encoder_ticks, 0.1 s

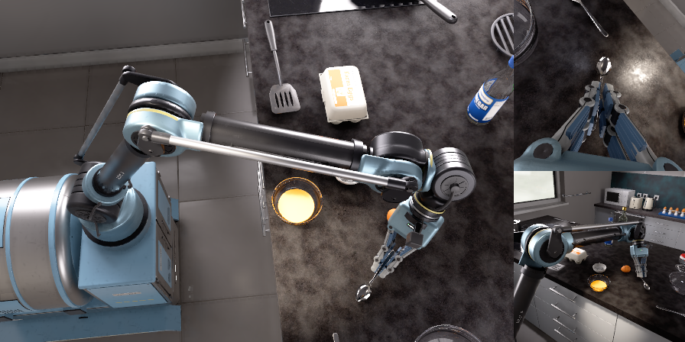R joints 15 30 96 -30 104 -62, 932 -306 982, -38 -40 -84, -70 72 -3, 7. Camera 650 -552 1980, 3 44 -90, 100 -9 -2
2219,2394,3135,1710,3236,1340,7

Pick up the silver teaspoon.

2213,2300,3128,1794,3115,1257,7
